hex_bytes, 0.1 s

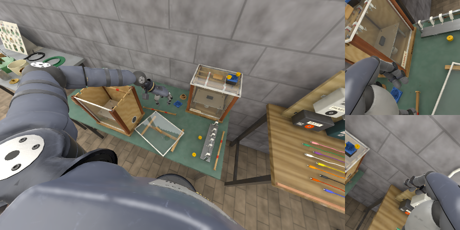R 491 145 219, 0 100 0, 36 0 93, 96, tips 15 -12 123, 21 106 124, 4 106 125, -13 107 122, -28 104 102. L -57 560 460, 0 100 -1, -98 0 -21, 43, tips 15 -18 125, 24 -75 126, 6 -76 125, -10 -41 66, -22 -39 59. Base. Head 21 56. Camera 1527, 0 83 55, 100 0 0

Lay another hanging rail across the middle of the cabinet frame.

8008008008008008000008008008008008008008008008008008008008008008007AC7FA88480C8027258E2800800800800800800800800800800800800800800800800800800800800
